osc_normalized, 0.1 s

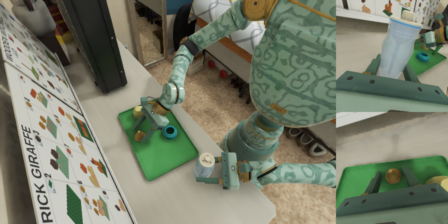R 555 -349 31, 74 -17 -64, -23 -97 0, 58. L 519 -83 50, 58 -79 -20, -80 -60 0, 56. Base. Camera 750 -9 692, -42 -40 -81, -68 73 -1

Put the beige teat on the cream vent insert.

[0.001, 0.004, -0.007, 0.000, 0.000, 0.000, -0.05, 0.000, 0.000, 0.000, 0.000, 0.000, 0.000, 0.16, 0.000, 0.000, 0.000]
